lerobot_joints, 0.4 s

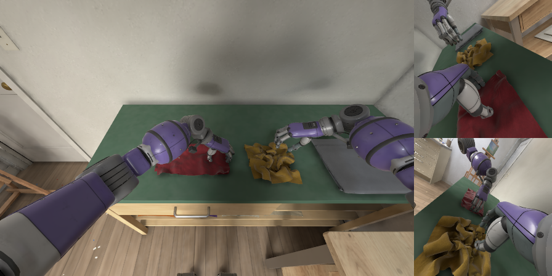R joints 50 50 -40 59 113 -77 -90, 467 -305 236, 6 25 -97, 21 94 26, 36, tips 15 21 124, 21 72 125, 4 72 125, -13 73 122. L joints 55 9 -58 59 74 -62 -59, 465 -53 149, 0 0 -100, -2 100 0, 57, tips 15 -11 125, 21 -83 126, 4 -83 125, -13 -83 122. Torso joints 533. Base. Head 0 49. Camera 89 0 718, 66 0 -75, 0 -100 0
{"right_j1.pos": 49.6, "right_j2.pos": 50.1, "right_j3.pos": -40.0, "right_j4.pos": 59.5, "right_j5.pos": 113.4, "right_j6.pos": -77.0, "right_j7.pos": -90.0, "right_grip.pos": 37, "right_thumb_x.pos": 15.3, "right_thumb_y.pos": 21.4, "right_thumb_z.pos": 124.3, "right_index_x.pos": 21.3, "right_index_y.pos": 72.4, "right_index_z.pos": 125.3, "right_middle_x.pos": 3.9, "right_middle_y.pos": 71.7, "right_middle_z.pos": 125.2, "right_ring_x.pos": -12.7, "right_ring_y.pos": 72.7, "right_ring_z.pos": 121.5, "left_j1.pos": 55.1, "left_j2.pos": 9.1, "left_j3.pos": -57.9, "left_j4.pos": 58.9, "left_j5.pos": 73.7, "left_j6.pos": -61.9, "left_j7.pos": -58.9, "left_grip.pos": 60, "left_thumb_x.pos": 14.9, "left_thumb_y.pos": -10.7, "left_thumb_z.pos": 124.7, "left_index_x.pos": 21.3, "left_index_y.pos": -83.0, "left_index_z.pos": 125.5, "left_middle_x.pos": 3.8, "left_middle_y.pos": -83.0, "left_middle_z.pos": 125.4, "left_ring_x.pos": -12.9, "left_ring_y.pos": -83.5, "left_ring_z.pos": 121.8, "t1.pos": 533.4, "forward.pos": 0.0, "left.pos": 0.0, "turn_left.pos": 0.0, "pan.pos": 0.0, "tilt.pos": 48.8}

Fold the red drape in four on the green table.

{"right_j1.pos": 49.9, "right_j2.pos": 50.0, "right_j3.pos": -40.1, "right_j4.pos": 59.1, "right_j5.pos": 113.3, "right_j6.pos": -77.2, "right_j7.pos": -90.1, "right_grip.pos": 37, "right_thumb_x.pos": 15.4, "right_thumb_y.pos": 21.3, "right_thumb_z.pos": 124.2, "right_index_x.pos": 21.3, "right_index_y.pos": 72.5, "right_index_z.pos": 125.3, "right_middle_x.pos": 3.9, "right_middle_y.pos": 71.8, "right_middle_z.pos": 125.1, "right_ring_x.pos": -12.7, "right_ring_y.pos": 72.3, "right_ring_z.pos": 121.5, "left_j1.pos": 55.0, "left_j2.pos": 8.3, "left_j3.pos": -57.8, "left_j4.pos": 56.7, "left_j5.pos": 73.9, "left_j6.pos": -61.3, "left_j7.pos": -60.4, "left_grip.pos": 60, "left_thumb_x.pos": 14.6, "left_thumb_y.pos": -11.2, "left_thumb_z.pos": 124.6, "left_index_x.pos": 21.3, "left_index_y.pos": -83.3, "left_index_z.pos": 125.5, "left_middle_x.pos": 3.8, "left_middle_y.pos": -83.3, "left_middle_z.pos": 125.5, "left_ring_x.pos": -12.9, "left_ring_y.pos": -83.3, "left_ring_z.pos": 121.8, "t1.pos": 533.3, "forward.pos": 0.0, "left.pos": -0.2, "turn_left.pos": 0.0, "pan.pos": 0.1, "tilt.pos": 48.8}
